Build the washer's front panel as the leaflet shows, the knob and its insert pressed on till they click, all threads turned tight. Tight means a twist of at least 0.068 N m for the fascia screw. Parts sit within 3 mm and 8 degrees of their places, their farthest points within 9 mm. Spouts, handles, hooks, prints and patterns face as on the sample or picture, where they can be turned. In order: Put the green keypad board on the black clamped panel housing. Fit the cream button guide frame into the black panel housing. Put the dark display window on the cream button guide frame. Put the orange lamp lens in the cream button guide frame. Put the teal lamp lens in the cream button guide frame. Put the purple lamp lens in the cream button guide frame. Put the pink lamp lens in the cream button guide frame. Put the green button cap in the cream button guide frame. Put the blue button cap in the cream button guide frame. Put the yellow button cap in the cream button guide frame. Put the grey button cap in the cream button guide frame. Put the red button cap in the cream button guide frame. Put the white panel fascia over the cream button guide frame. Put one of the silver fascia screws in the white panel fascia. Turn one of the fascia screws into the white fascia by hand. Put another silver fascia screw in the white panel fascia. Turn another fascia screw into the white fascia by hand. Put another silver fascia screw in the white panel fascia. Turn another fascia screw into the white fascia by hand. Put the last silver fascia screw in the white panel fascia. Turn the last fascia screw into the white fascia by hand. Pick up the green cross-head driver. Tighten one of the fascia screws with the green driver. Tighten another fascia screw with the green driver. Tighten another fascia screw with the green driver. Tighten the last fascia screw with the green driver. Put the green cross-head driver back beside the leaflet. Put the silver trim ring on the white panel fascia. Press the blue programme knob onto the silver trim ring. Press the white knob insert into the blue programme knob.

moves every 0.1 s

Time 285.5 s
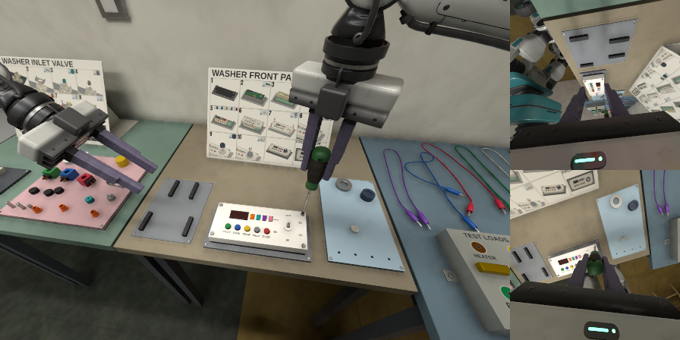C545 R529567317500600500582500443032e597513286 L445578321570571490514500599046e369531259

hold
hold
R500494500
R500489500
R498489496500497500500
R496493492500494500500
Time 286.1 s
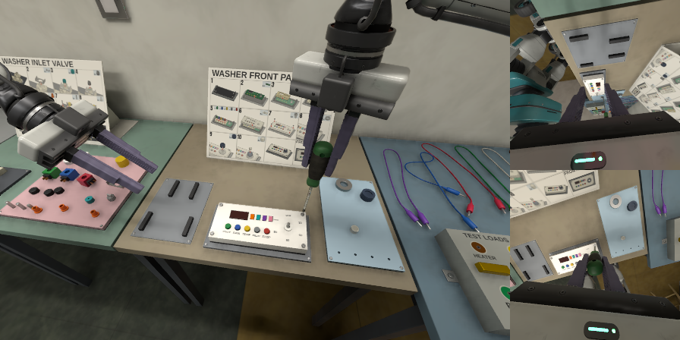C545 R529564316500600500584500445032e596511286 L445578321570571490514500599046e369531259

R495497490500489500500
R495500489500485500500
R494502488500483500500
R494502487500483500500
R494503486500483500500
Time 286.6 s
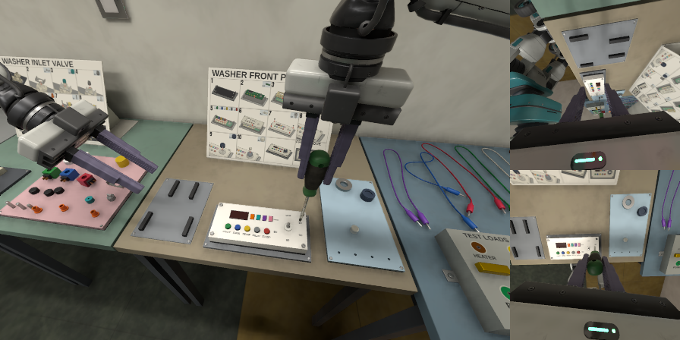C545 R526564309500600500596500472032e596512286 L445578321570571490514500599046e369531259

R493503485499484500500
R493503486499484500500e497499501
R494503487500485500500
R495502489500488500500
R496501492500490500500
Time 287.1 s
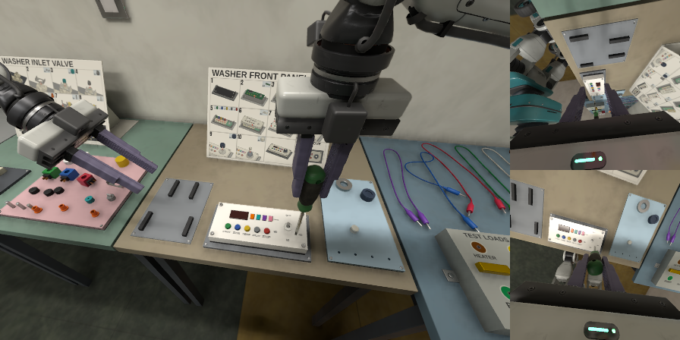C545 R522565302500600500600500498032e595512287 L445578321570571490514500599046e369531259

R498501495500493500500
R499501497500496500500
R499500498
hold
hold
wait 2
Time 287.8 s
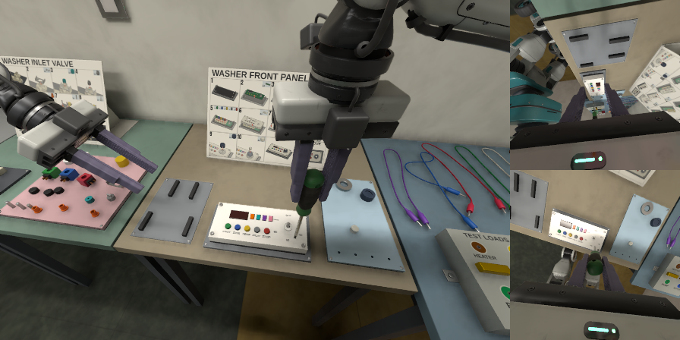C545 R522566301500600500600500504032e594512287 L445578321570571490514500599046e369531259

R501500500500498500500
R501500499500495500500
R502500498500491500500
R503500497500488500500
R504500497500485500500
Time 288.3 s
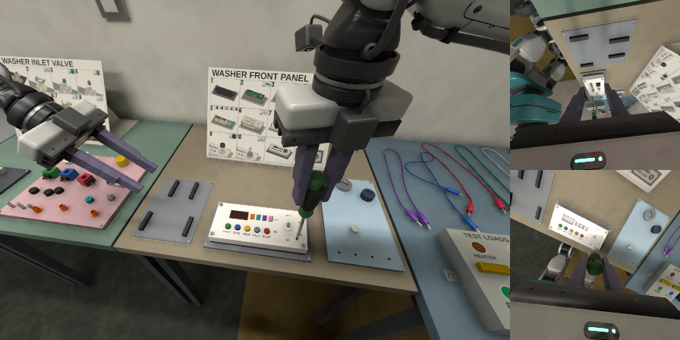C545 R523566300500600500598500519032e595514287 L445578321570571490514500599046e369531259

R505499497500484500500
R505499496500484500500
R504500496500484500500
R503500496500484500500
R503500497500486500500
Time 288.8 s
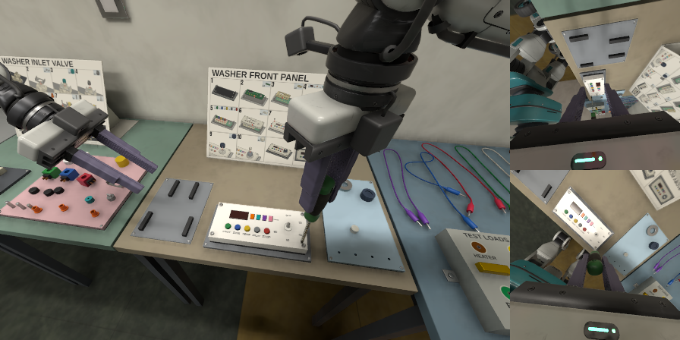C545 R525566298500600500589500546032e597516287 L445578321570571490514500599046e369531259

R503500498500489499500e502499499
R502500499500492499500
R501502499500496500500
R501504499500498500500
R501505499
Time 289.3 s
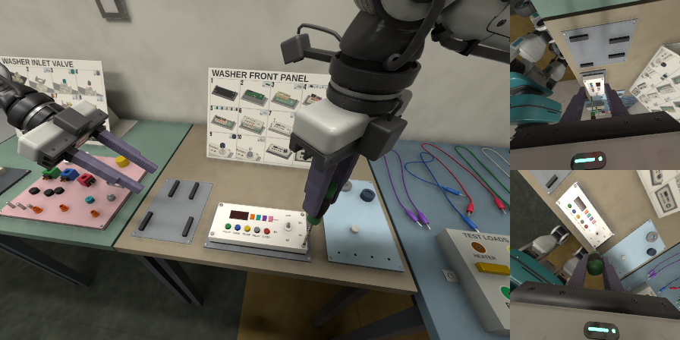C545 R526567297500600500582499557032e598517287 L445578321570571490514500599046e369531259

R500506499
hold
hold
hold
R500504500499515500500
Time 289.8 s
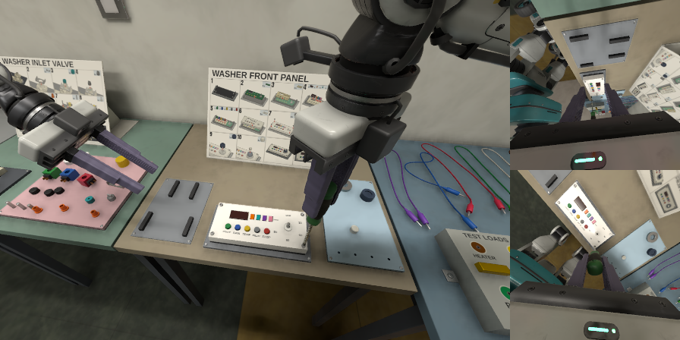C545 R526567297500600501584499555032e598517287 L445578321570571490514500599046e369531259

R501504500499530500500
R501504500500536500500
R501504499500536500500e503491495
R501504500500537500500
R501504500500535500500
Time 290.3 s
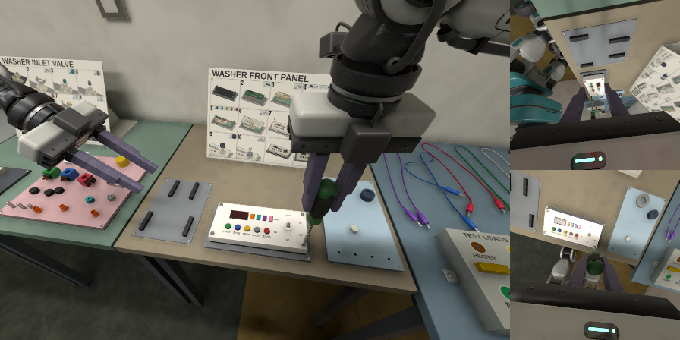C545 R526567297500600501600500499032e599513285 L445578321570571490514500599046e369531259

R501504500499526500500
R501504500500517500500
R500504500500514500500
R500504500500513500500
R500504500500512500500
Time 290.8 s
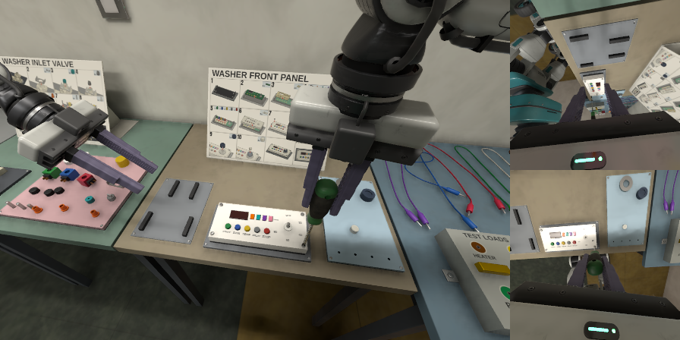C545 R526567297500600500594500465032e599511284 L445578321570571490514500599046e369531259

R501504500500514500500
R501504500500522500500
R501504500500531500500e501493496
R501504499500535500500e501491495
R500504499500536500500e500492496
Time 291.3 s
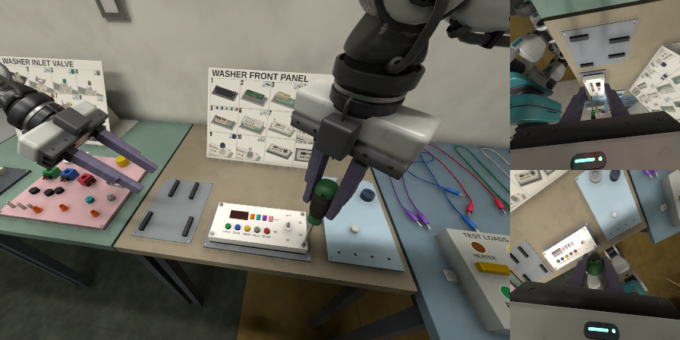C545 R526567297500600501564501423032e600508282 L445578321570571490514500599046e369531259

R500504499499536500500e500492496
R500504500499536500500
R500504499500536500500
R500503499500536500500
R500503499500537500500
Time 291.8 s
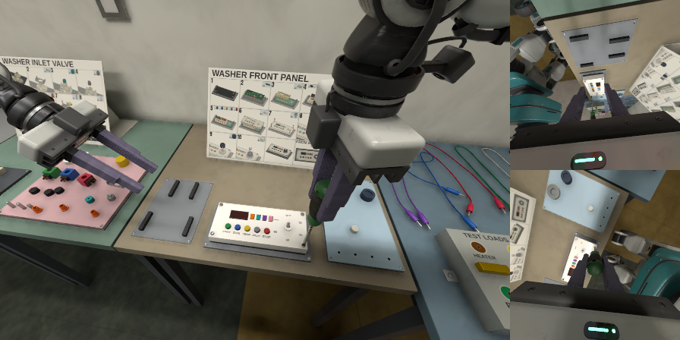C545 R526567297500600501503501400032e600504280 L445578321570571490514500599046e369531259

R500503499499537500500e499490495
R500503499499537500500
R500503499499536500500
R500503499499528500500
R500500500500493500500
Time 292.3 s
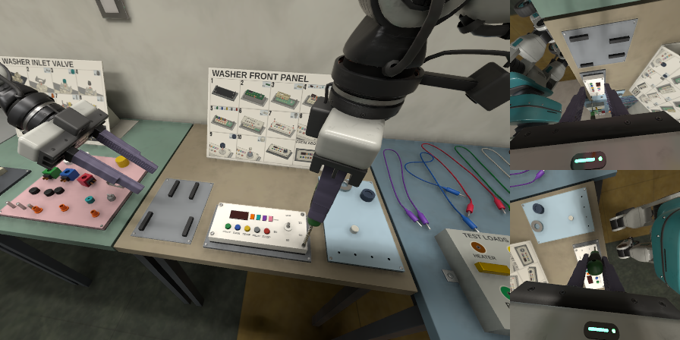C545 R526568297500600501453501412032e599500278 L445578321570571490514500599046e369531259

hold
hold
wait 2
R500501500
R500502500500501500500
R500503500500505500500
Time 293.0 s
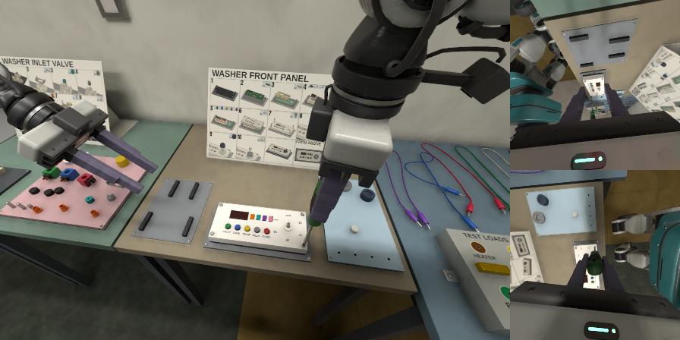C545 R526568297500600501464501407032e600501278 L445578321570571490514500599046e369531259

R500503500500509500500
R500503500500510500500
R500503500500510500500
R500503500500511500500
R500503500500511500500e499495497
